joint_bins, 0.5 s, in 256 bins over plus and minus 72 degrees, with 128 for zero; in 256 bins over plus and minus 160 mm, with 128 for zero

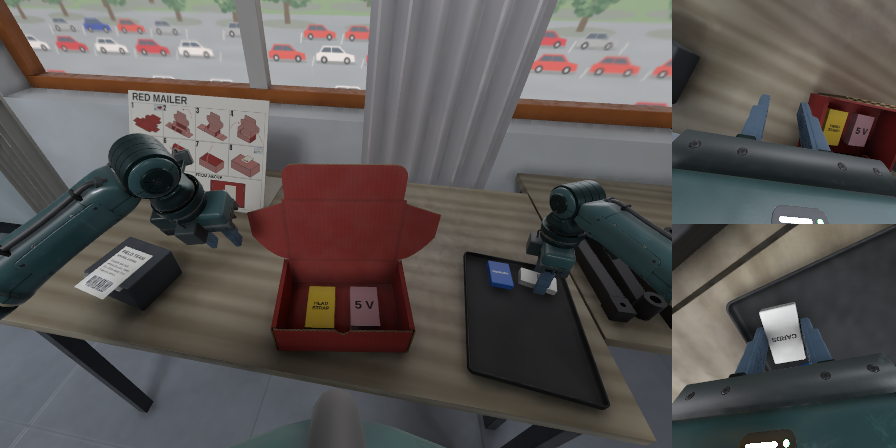R joints 51 47 -48 65 56 -92 125, 518 -441 17, -5 -12 -99, -90 44 0, 41. L joints 51 44 -44 111 58 -95 49, 500 202 156, 35 -13 -93, -2 -99 13, 36. Torso joints 318. Base. Head 0 41. Camera 113 0 534, 75 0 -66, 0 -100 0

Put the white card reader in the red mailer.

128 131 129 133 130 125 126 85 128 128 128 128 128 128 128 83 128 128 128 128 128 128
